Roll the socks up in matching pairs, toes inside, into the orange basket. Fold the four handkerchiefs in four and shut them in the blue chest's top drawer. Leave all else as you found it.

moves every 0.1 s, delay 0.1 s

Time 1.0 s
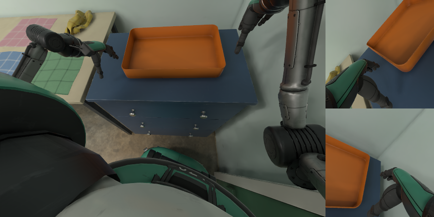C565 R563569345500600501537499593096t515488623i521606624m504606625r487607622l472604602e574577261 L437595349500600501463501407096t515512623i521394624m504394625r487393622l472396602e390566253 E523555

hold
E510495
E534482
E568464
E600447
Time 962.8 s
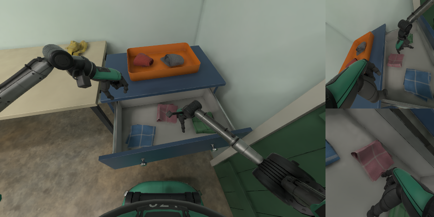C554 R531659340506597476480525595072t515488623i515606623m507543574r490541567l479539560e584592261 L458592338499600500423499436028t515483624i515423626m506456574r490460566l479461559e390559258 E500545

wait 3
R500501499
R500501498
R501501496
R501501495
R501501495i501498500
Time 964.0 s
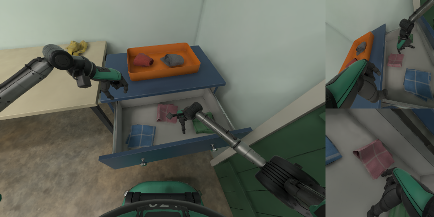C554 R531659338505597476480525595072t515488623i516606623m507543574r490541567l479539560e585592259 L458592338499600500423499436028t515483624i515423626m506456574r490460566l479461559e390559258 E500545

Ri500491502
R501502498i500491502
hold
Ri500494501
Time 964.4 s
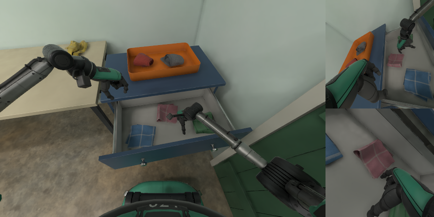C554 R531659337505597476480524595069t515488623i516600625m507543574r490541567l479539560e586592259 L458592338499600500423499436028t515483624i515423626m506456574r490460566l479461559e390559258 E500545

Ri500494502
Ri500494502
hold
R501500499
R501499499i501496500
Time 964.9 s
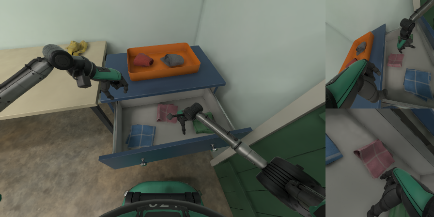C554 R531659337505597476480524595067t515488623i515597626m507543574r490541567l479539560e586592259 L458592338499600500423499436028t515483624i515423626m506456574r490460566l479461559e390560258 E500545

R500497500i501498500
R500496502i500502499
R499496503i499509498
R499499503i499511498
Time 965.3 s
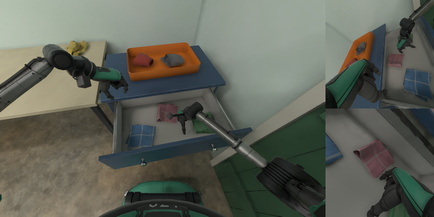C554 R531658337506597475480525595066t515488623i516593626m507543574r490541567l479539560e586592259 L458592338499600500423499436028t515483624i515423626m506456574r490460566l479461559e390559258 E500545

R498500503i500509498
R499500503
R499499502
hold
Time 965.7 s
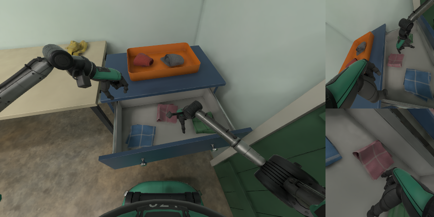C554 R531658338506597475480525595071t515488623i515605624m507543574r490541567l479539560e585592260 L458592338499600500423499436028t515483624i515423626m506456574r490460566l479461559e390559258 E500545

hold
R500500500
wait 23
R500501500
R500501501
R499502501
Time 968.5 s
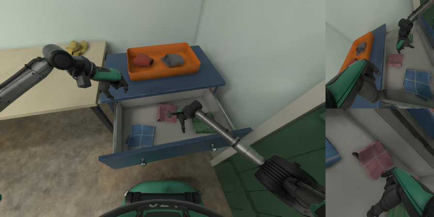C554 R530658339506597475480525595071t515488623i515605624m507543574r490541567l479539560e585592260 L458592338499600500423499436028t515483624i515423626m506456574r490460566l479461559e390559258 E500545

R499501501
hold
R500500501
hold
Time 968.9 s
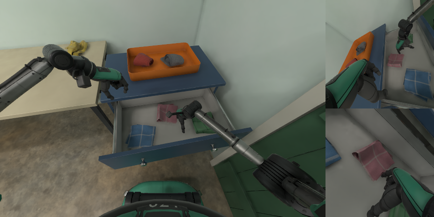C554 R530658339506597475480525595071t515488623i515605624m507543574r490541567l479539560e584592261 L458592338499600500423499436028t515483624i515423626m506456574r490460566l479461559e390559258 E500545

hold
Ri500501500
hold
hold
R500501499
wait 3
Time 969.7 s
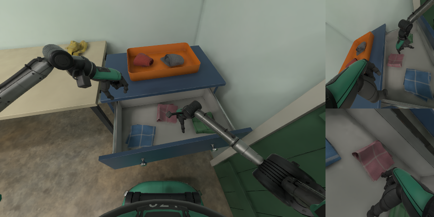C554 R530659339506597476480525595072t515488623i515605624m507543574r490541567l479539560e584592261 L458592338499600500423499436028t515483624i515423626m506456574r490460566l479461559e390559258 E500545

hold
Ri500501499
hold
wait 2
Ri500504499
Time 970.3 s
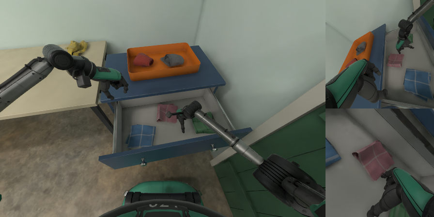C554 R530659339505597476480525595070t515488623i515603625m507543574r490541567l479539560e584592261 L458592338499600500423499436028t515483624i515423626m506456574r490460566l479461559e390559258 E500545

R501501498i500505498
R501500496
R500500496
R500500497
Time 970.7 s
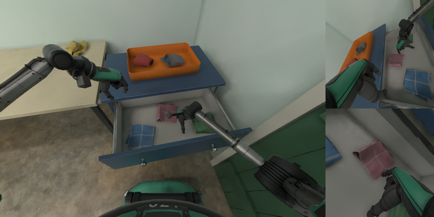C554 R530659338506597476480525595073t515488623i515608623m507543574r490541567l479539560e585592260 L458592338499600500423499436028t515483624i515423626m506456574r490460566l479461559e390559258 E500545

R500500497
R501500497i500499501
Ri500498501
Ri500497501
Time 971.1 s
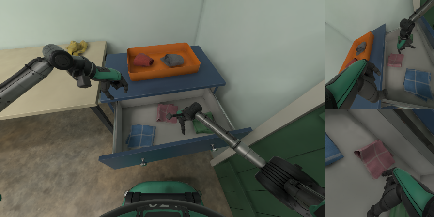C554 R531659337505597476480525595073t515488623i515609622m507543574r490541567l479539560e585592259 L458592338499600500423499436028t515483624i515423626m506456574r490460566l479461559e390559258 E500545

Ri500497501
Ri500497501
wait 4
Ri500498500
Ri500497501
Ri500497501
Ri501496501
